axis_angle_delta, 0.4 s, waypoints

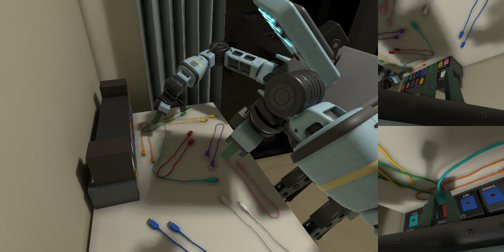R 608 -409 852, 48 -15 -86, 30 95 -1, 16. L 488 159 1092, 30 -41 -86, 80 60 -1, 14. Base. Camera 668 521 1433, -19 -81 -56, -97 25 -2

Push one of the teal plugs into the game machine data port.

right position: 4.0 -8.8 -1.7; rotation: -0.02 0.00 1.00 16.9; gripper: 0.8
left position: 0.0 0.0 0.0; rotation: 0.36 0.91 0.19 0.1
base: 0.0 0.0 0.0
